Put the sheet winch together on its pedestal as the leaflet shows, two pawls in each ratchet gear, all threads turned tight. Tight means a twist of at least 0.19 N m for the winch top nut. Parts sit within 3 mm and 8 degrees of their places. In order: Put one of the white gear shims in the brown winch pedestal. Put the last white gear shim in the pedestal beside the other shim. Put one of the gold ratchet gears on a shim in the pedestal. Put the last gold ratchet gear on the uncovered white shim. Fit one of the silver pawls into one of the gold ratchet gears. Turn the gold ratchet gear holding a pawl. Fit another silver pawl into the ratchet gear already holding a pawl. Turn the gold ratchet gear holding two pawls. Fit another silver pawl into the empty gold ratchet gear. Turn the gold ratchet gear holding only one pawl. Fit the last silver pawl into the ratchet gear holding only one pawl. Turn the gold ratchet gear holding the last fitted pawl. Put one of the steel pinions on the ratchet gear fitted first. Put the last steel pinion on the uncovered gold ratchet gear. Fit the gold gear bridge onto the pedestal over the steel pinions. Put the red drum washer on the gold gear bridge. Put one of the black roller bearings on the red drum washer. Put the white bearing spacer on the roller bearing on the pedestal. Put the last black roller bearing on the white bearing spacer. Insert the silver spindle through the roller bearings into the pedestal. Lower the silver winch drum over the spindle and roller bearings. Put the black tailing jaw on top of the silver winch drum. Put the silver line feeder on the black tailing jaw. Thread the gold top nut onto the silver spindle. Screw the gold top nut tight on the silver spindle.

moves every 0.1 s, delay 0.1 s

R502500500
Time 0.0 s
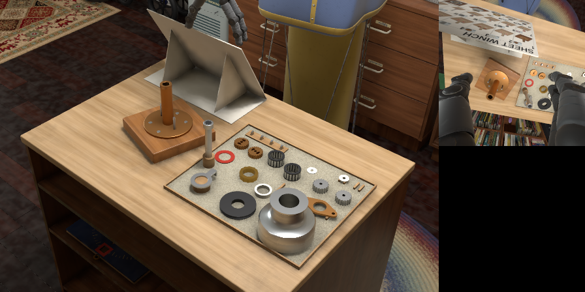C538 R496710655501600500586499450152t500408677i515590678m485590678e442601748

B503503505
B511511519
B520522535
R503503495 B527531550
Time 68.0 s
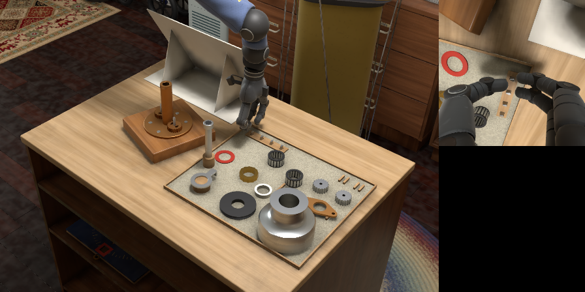C538 R524781631499600499547502588013t500482658i515517660m485517660e440642670

hold
hold
R501501501
hold
R501501501
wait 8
R501504501
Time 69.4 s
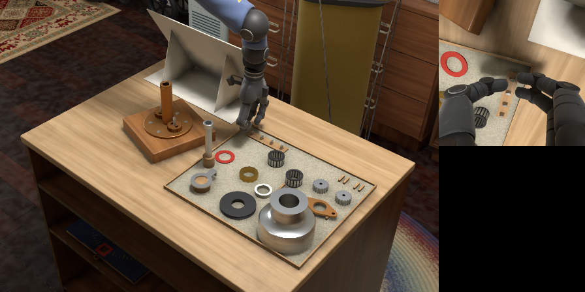C538 R524781632499600499547502588013t500482658i515517660m485517660e440642670

R501508501
R501513501
R501515501
R501513501
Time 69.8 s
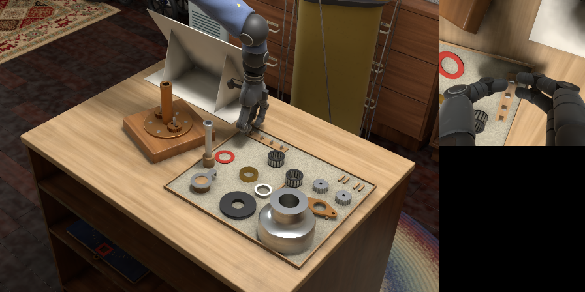C538 R524786632499600499547501588013t500482658i515517660m485517660e441646670

R501509501
R501505501
R501503501
hold
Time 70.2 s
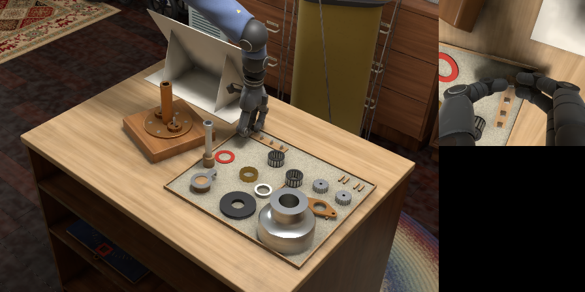C538 R524789632499600499547502588013t500482658i515517660m485517660e441648669

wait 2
Rt500501500m500499500
Rt500503499i500498499m500498499
Rt500503500i500497500m500497500
Rt500501500i500499500m500499500
Rt500502499i500498499m500498499
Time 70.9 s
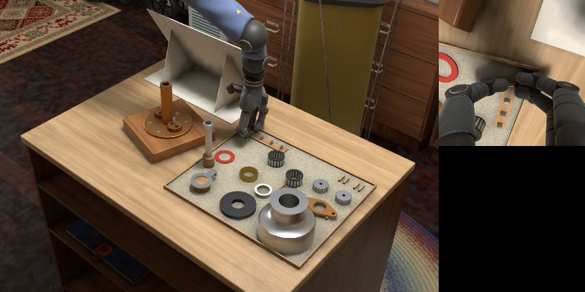C538 R524789632499600499548502588007t500485657i515515659m485514659e441648669

Rt500499500i500500501m500499500
Rt500501500i500499500m500498500
Rt500501501i500498501
Rt500501500i500499500
Rt500501500i500498500
Ri500499499
Rt500502499i500498499m500498499
hold
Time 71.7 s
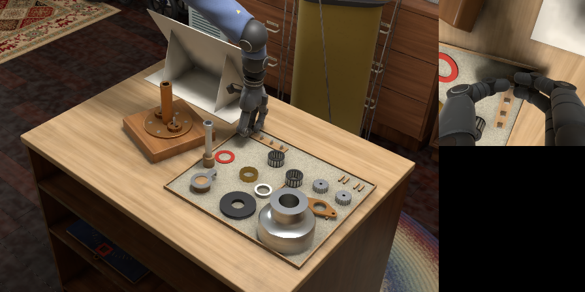C538 R524789632499600499548502588005t500485658i515513659m485513660e441648669

Rm500497499
Rt500502499
hold
Rt500503499i500499500
hold
hold
Rt500502499
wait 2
Ri500501500
Rt500501499
Rm500498499
hold
Rt500502499m500497499
Ri500499500
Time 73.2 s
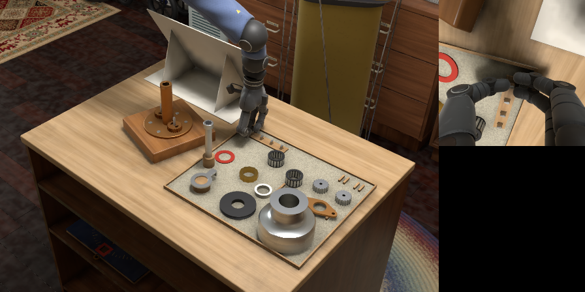C538 R524789632499600499548502588004t500485658i515512659m485513660e441648669

R501499501
R501498501
R501496501
R501495500
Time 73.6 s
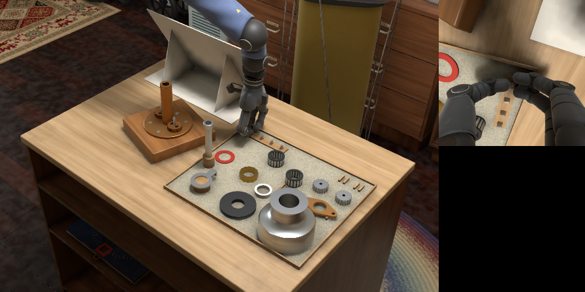C538 R524788632499600499548502588004t500486658i515511659m485513660e441647670

R501493500
R501492500
R501492501
R501494501e500493500
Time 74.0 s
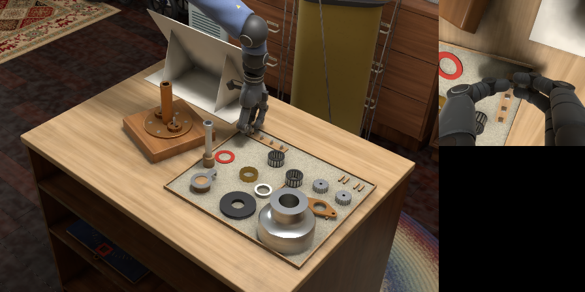C538 R524784632499600499548502588004t500486658i515511659m485513660e440645670

R501496501t500501500
hold
Ri500501501
Ri500501500m500498499
